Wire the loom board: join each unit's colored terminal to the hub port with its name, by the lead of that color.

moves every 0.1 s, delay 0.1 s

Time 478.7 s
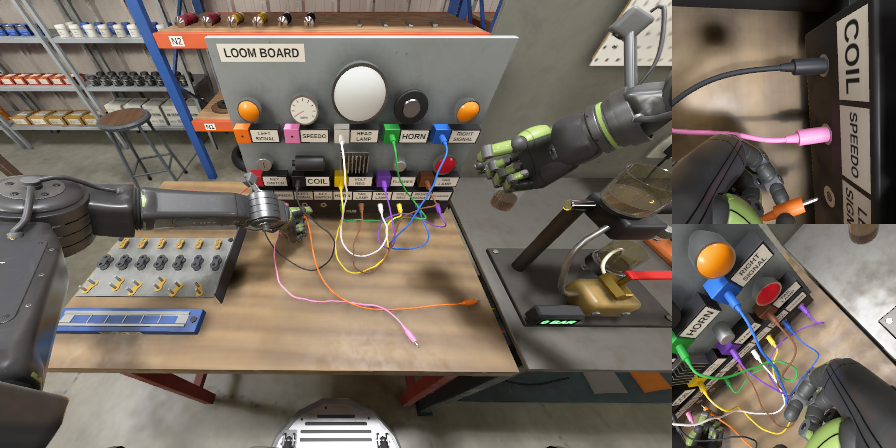C547 R554558337410542513543576549011t517528606i518565608m506544574r490540566l479539559e629547261 L479628377567538564550413500001t517465606i520444608m506455562r490456555l478458551e406556306 E500547

hold
hold
hold
hold
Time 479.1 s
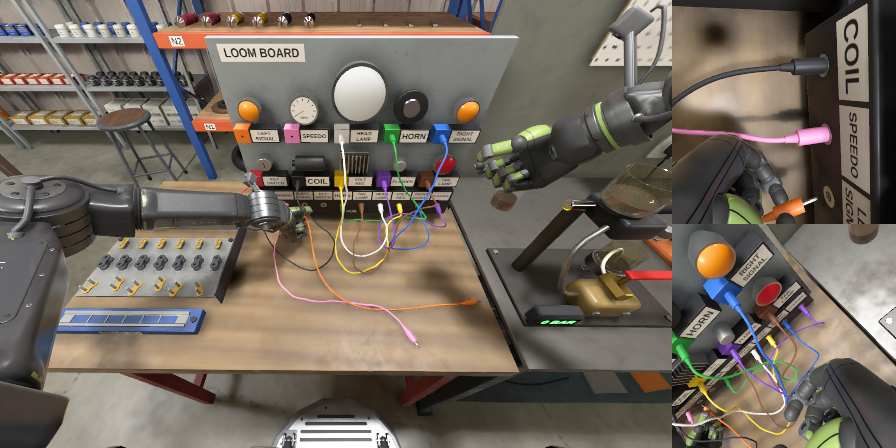C547 R554558337410542513543576549011t517528606i518565608m506544574r490540566l479539559e629547261 L479628377567538564550413500001t517465606i519444608m506455562r490456555l478458551e406556306 E500547

hold
L499499501
L499499502
L500498503
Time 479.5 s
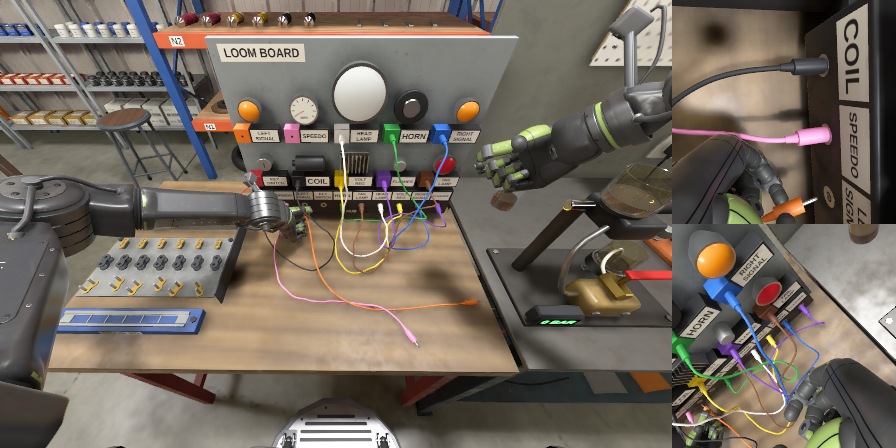C547 R554558337410542513543576549011t517528606i518565608m506544574r490540566l479539559e629547261 L479628377567538564550413500001t517466606i519444608m506455562r490456555l478458551e406556307 E500547

L500498503
L499498503
L498498503
L499498503
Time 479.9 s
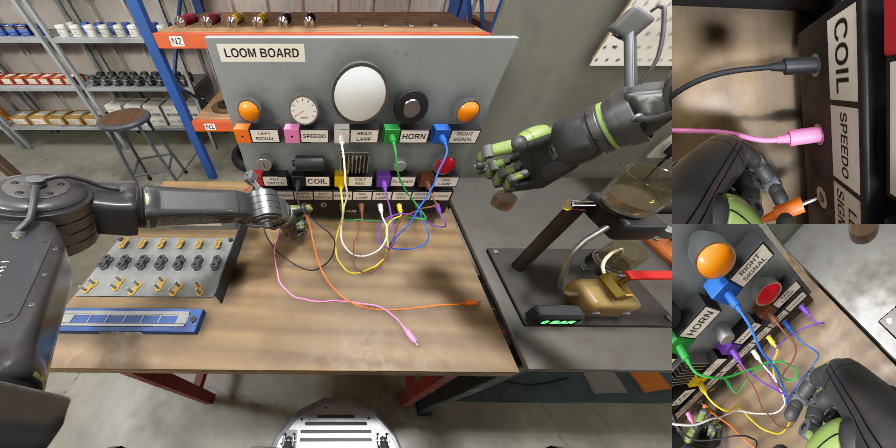C547 R554558337410542513543576549011t517528606i518565608m506544574r490540566l479539559e629547261 L479628379567538564550413500001t517466606i519444608m506455562r490456555l478458551e407556307 E500547

L499498503
L497497501
L495496500
L494495500t501491496i502509495m500500501
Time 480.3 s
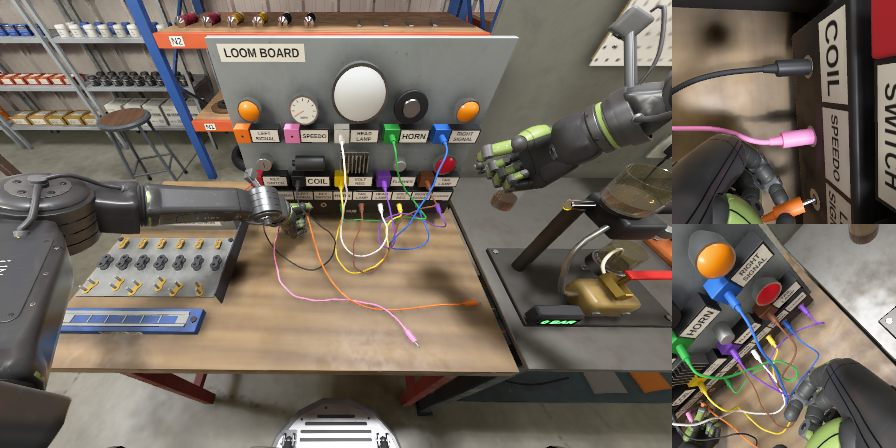C547 R554558337410542513543576549011t517528606i518565608m506544574r490540566l479539559e629547261 L479627380567538564550413500001t517465606i519444608m506455562r490456555l478458551e406556307 E500547

L494495501t501489495i502511494
Lt502488494i503512493
L497497502t502486493i503514492
Lt503485492i504515490
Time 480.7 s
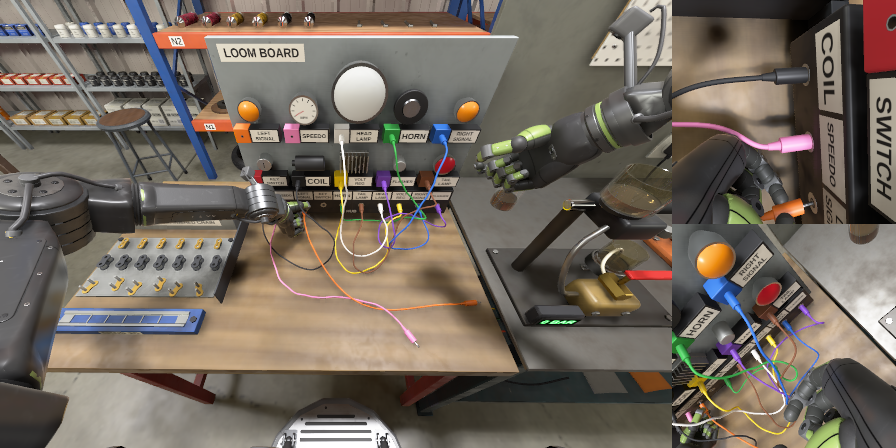C547 R554558337410542513543576549011t517528606i518565608m506544574r490540566l479539559e629547261 L478627380567538564550413500001t517465606i518444609m506455563r490456555l478458551e406555307 E500547

Lt503484491i504516489
hold
hold
hold
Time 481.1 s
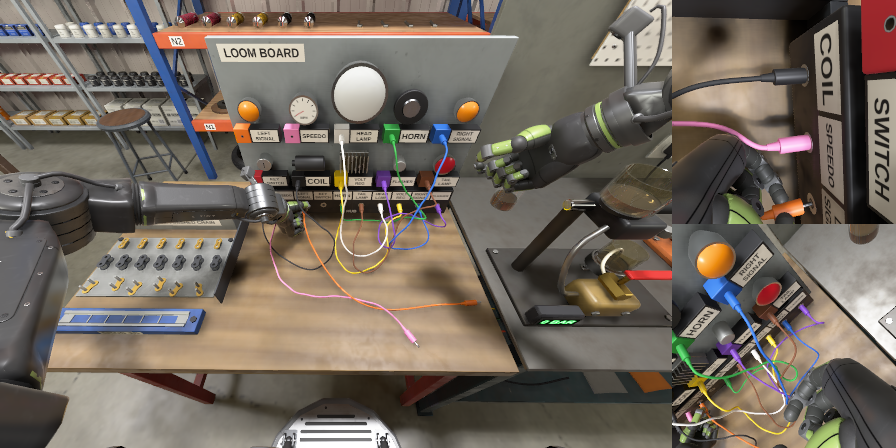C547 R554558337410542513543576549011t517528606i518565608m506544574r490540566l479539559e629547261 L477627381567538564550413500001t517465606i518444609m506455563r490456555l478458551e406555307 E500547

hold
L498497502t503482489i504518487
L497497505i504519487
L497496508t503481489
L498496509
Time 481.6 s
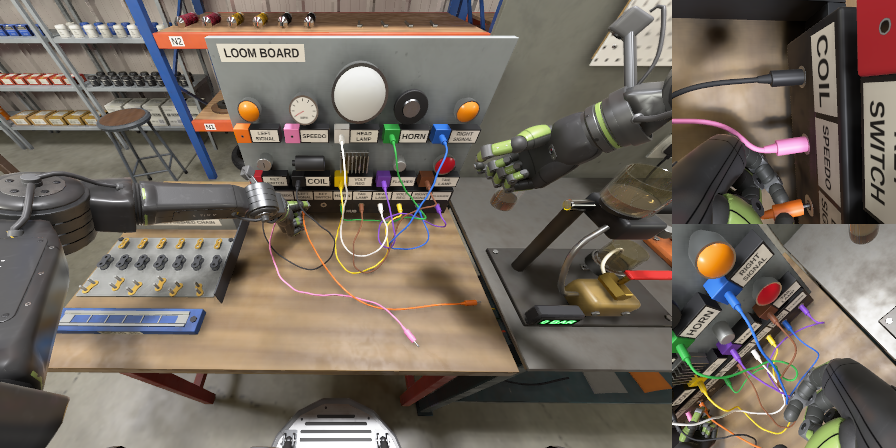C547 R554558337410542513543576550011t517528606i518565608m506544574r490540566l479539559e629547261 L477627382566539564550413501000t516465606i519443609m506455563r490456555l478458551e406555307 E500547

L498496510
L498496511
L498497511
L498497511
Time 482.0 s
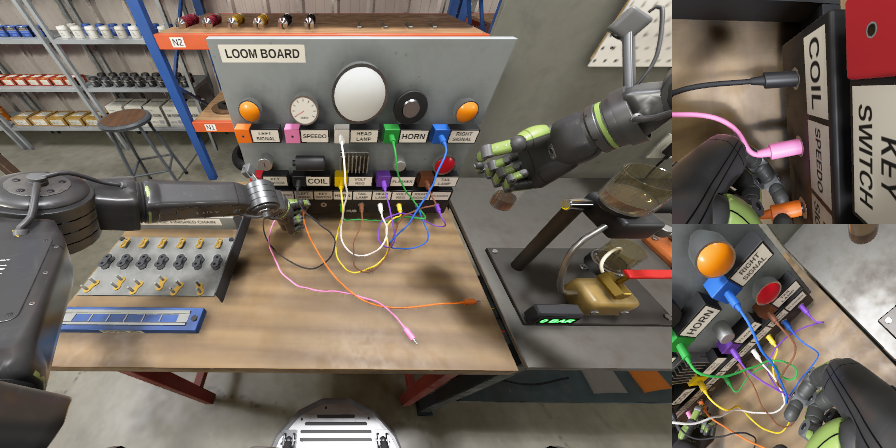C547 R554558338410542513543576550011t517528606i518565608m506544574r490540566l479539559e629547262 L477627384566539564550413501000t515464606i518443609m506455563r490456555l478458551e407556309 E500547

hold
L499497510
hold
L499497511
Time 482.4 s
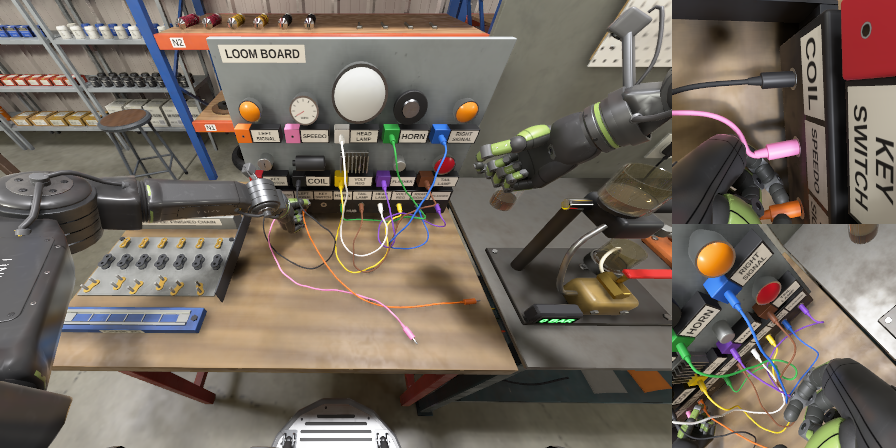C547 R554558338410542513543576550011t517528606i518565608m506544574r490540566l479539559e629547263 L477626385566539564550413501000t514464606i518443609m506455563r490456555l478458551e408556309 E500547

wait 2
L498498507
L498497503t505486492i503514490m500501502r500501502l501500501
L499497502t504496499i501503496m500501506r500502505l501502505
L499497501t503504500i499494498m500501510r501504507l500501505
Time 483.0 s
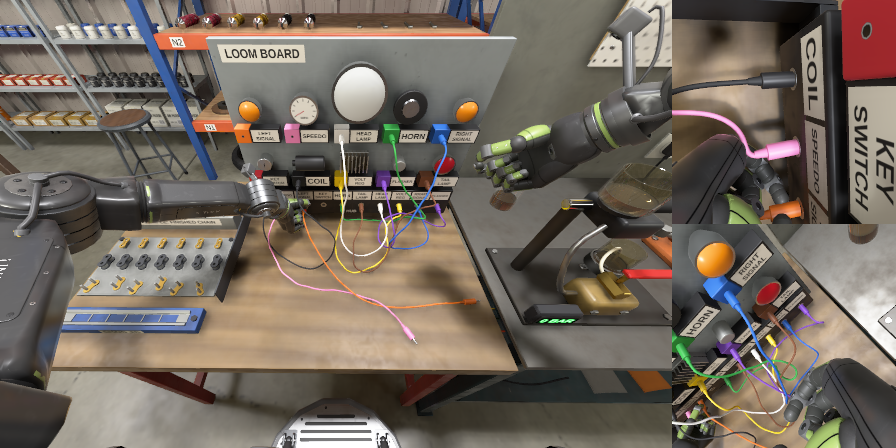C547 R554558338410542513543576550011t517528606i518565608m506544574r490540566l479539559e629547262 L477626384566539564550413501000t514464606i518443609m506455564r490457557l478458551e407556308 E500547

L498497497t503506502i499493499r500501505l501502507
L499498491t502507502i499493500m500500505r500501504
L499499486t500503500i499495500r500500504
L498499485
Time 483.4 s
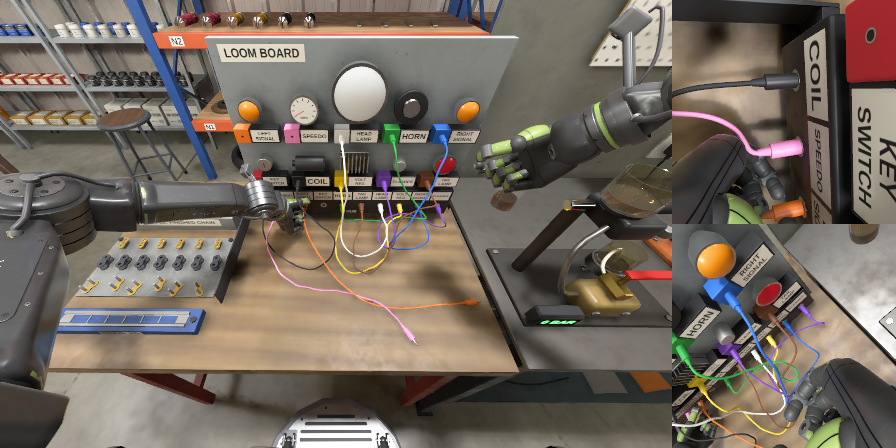C547 R554558338410542513543576549011t517528606i518565608m506544574r490540566l479539559e629547261 L477626381566538564550413500010t518471608i518436608m506456574r490460564l479461559e405555306 E500547

Lt500499499i500499500
L499499496i500502501
Li500502500
Li500502500
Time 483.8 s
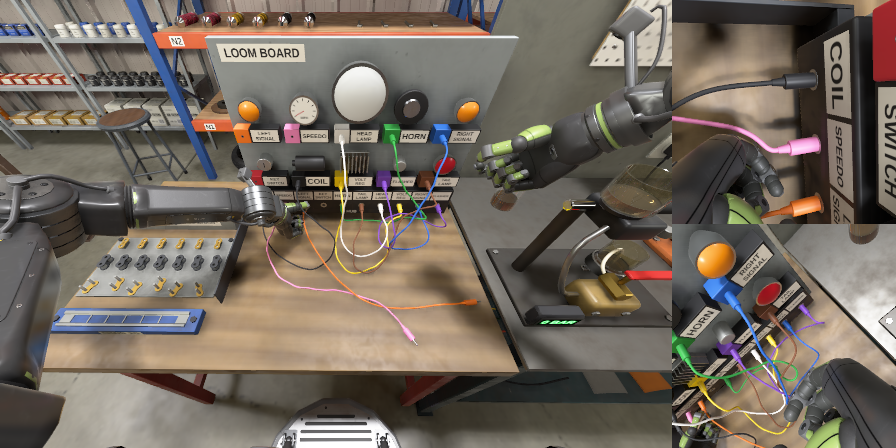C547 R554558337410542513543576549011t517528606i518565608m506544574r490540566l479539559e629547261 L477626378567538564550413500009t518470606i517435608m506456574r490460566l479461559e404555305 E500547

Lt500496500i501505500
hold
Li501505500
Lt500498500i500505500
Li500504500
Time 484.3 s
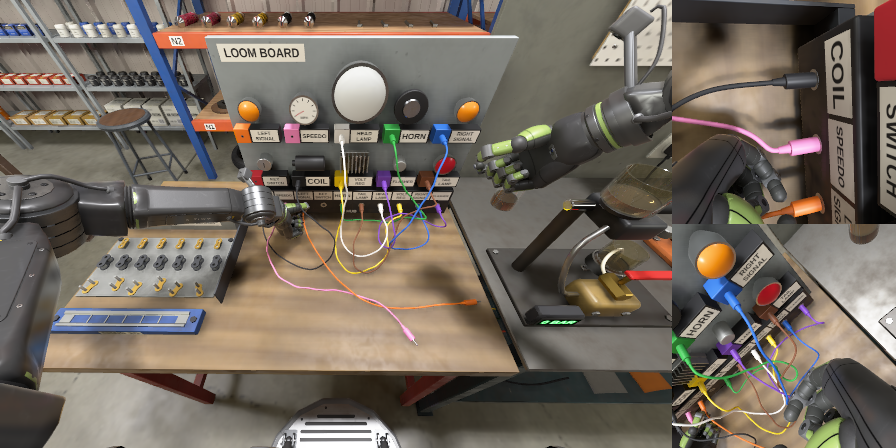C547 R554558337410542513543576549011t517528606i518565608m506544574r490540566l479539559e629547261 L477626378567538564550413500003t518466606i519441608m506456574r490460566l479461559e404555305 E500547

Lt500498500
Lt500497500
Lt500497500
Lt500499498i500503498
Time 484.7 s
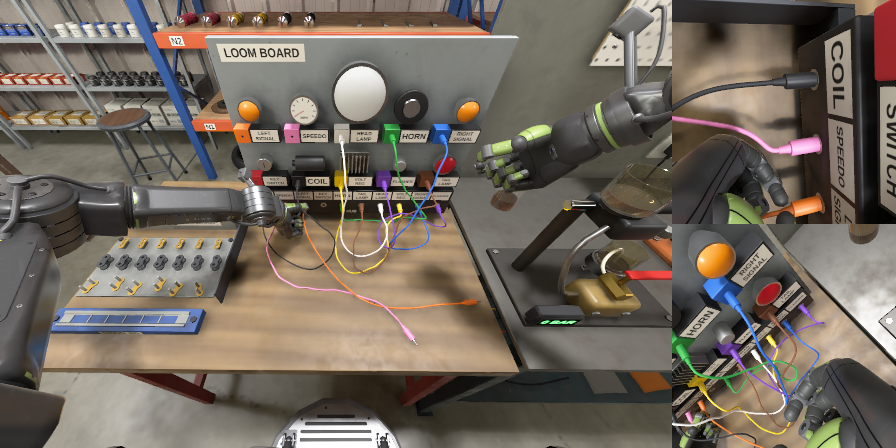C547 R554558337410542513543576549011t517528606i518565608m506544574r490540566l479539559e629547261 L477626378567538564550413500000t518463607i518444608m506456574r490460566l479461559e404555305 E500547

Lt500499500i500501500
Lt500499499i500503499
Lt501496498i501505498m500500497r500500497l500500498
Lt500500501i500499500m500500501r500500501l500500501
Lm500500501r500500501l500500501
hold
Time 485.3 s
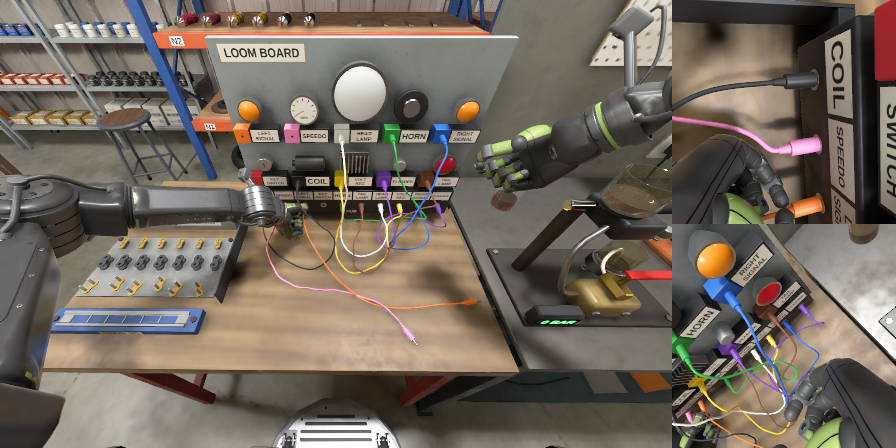C547 R554558337410542513543576549011t517528606i518565608m506544574r490540566l479539559e629547261 L477626378567538564550413500000t518462607i519444608m506456574r490460566l479461560e404555305 E500547

L499499500
L499499504
L499499508
L499498510t501500500
L500499510
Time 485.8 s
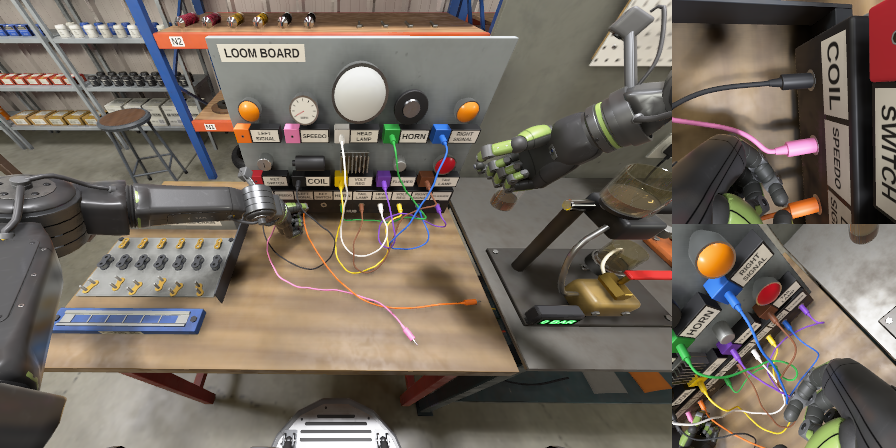C547 R554558338410542513543576550011t517528606i518565608m506544574r490540566l479539559e629547262 L477626380567538564550413500000t515462606i519444608m506456574r490460566l479461560e405556307 E500547

L500499509t504498500i501503499m500500499r500500499l500500499
L500499510t504496500i500504499m500500497r500500497l500500498
L500499512l501500497
L501499512t505496500m500500497r500500497
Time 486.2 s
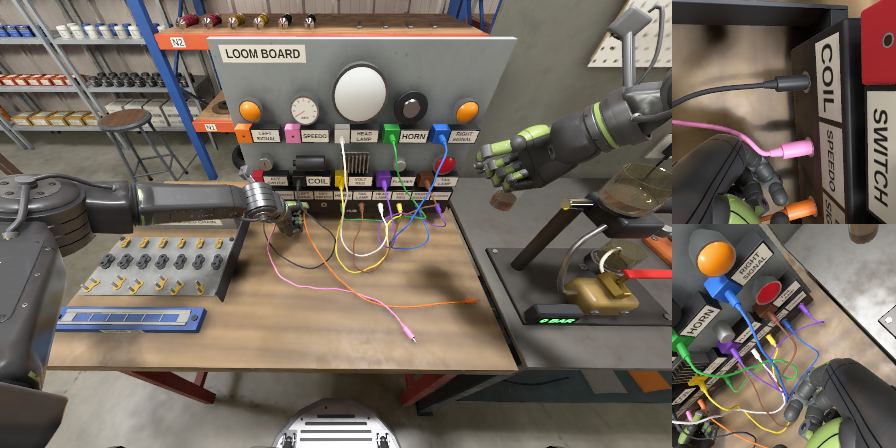C547 R554558338410542513543576550011t517528606i518565608m506544574r490540566l479539559e629547263 L476626382567538564550413500000t513463605i519444607m507456572r490460564l479461558e406556308 E500547

Lr500499498l500499498
hold
Lm500500499
hold
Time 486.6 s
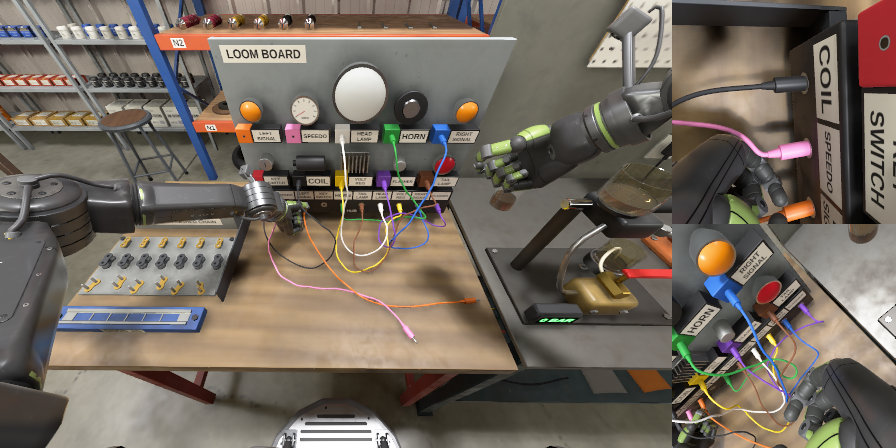C547 R554557338410542513543576550011t517528606i518565608m506544574r490540566l479539559e629547263 L476626382567538564550413500000t512463604i519444606m507456570r490459562l478460556e406556308 E500547

L501499510t506496500
L501499506t505499501i500500501m500500501r500500501l501500501
L501499502t505504503i499495501m500500502r500500502l500500502
L502499501t505507503i499491502r500501503
Lt505508503i499491501m500500502r500501503l500500502
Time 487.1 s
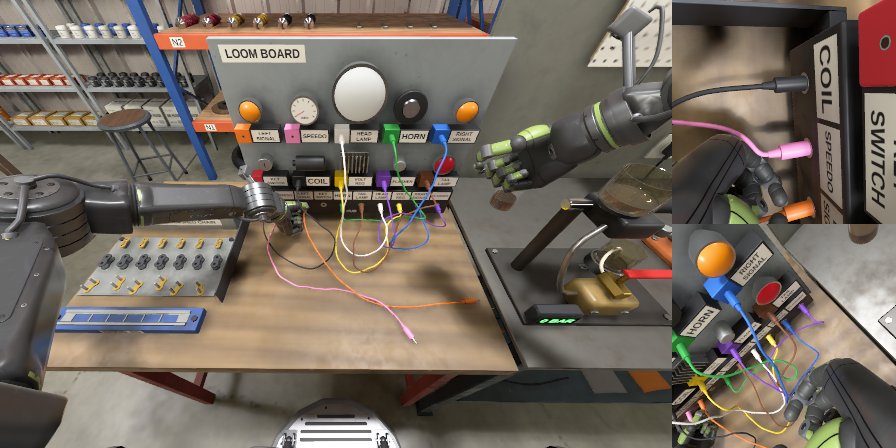C547 R554558338410542513543576550011t517528606i518565608m506544574r490540566l479539559e629547262 L476626381566538564550413500000t513464604i518442607m507456571r490459563l479460557e405556307 E500547

Lt506510504m500500502r500500502
Lt506509504m500500503
Lt502502500l500501501
Lt499499499
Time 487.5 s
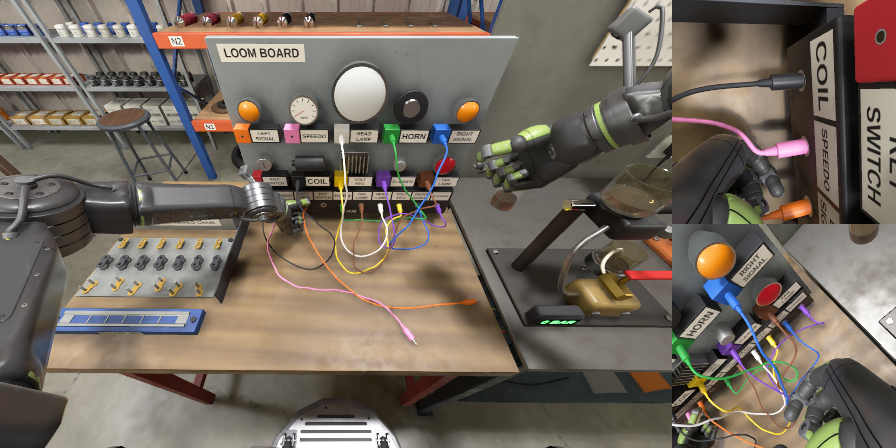C547 R554558338410542513543576549011t517528606i518565608m506544574r490540566l479539559e629547261 L477626381566538564550413500013t519473607i518434608m507456574r490460566l479460559e405556306 E500547

Li500501500
Lt499499500
L498499498
hold
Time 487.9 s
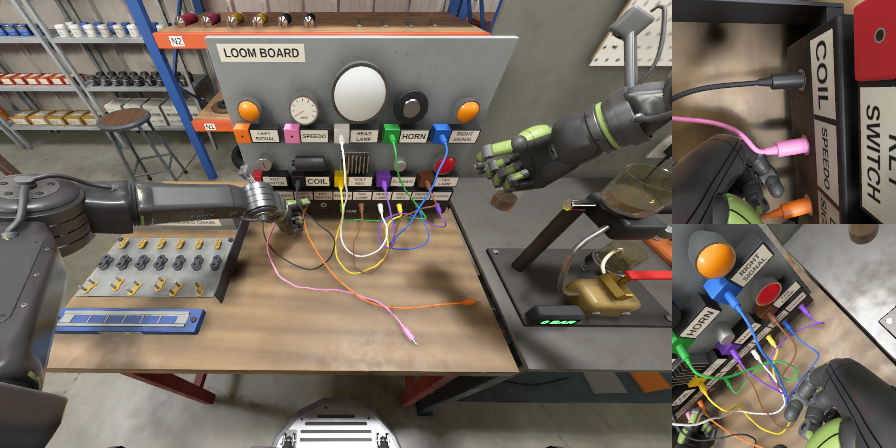C547 R554558337410542513543576549011t517528606i518565608m506544574r490540566l479539559e629547261 L477626381567538564550413500011t518472607i518435608m507456574r490460566l478461559e405556306 E500547

hold
hold
R495498496501501499500 L498498491
R491497493502502497500 L496497482
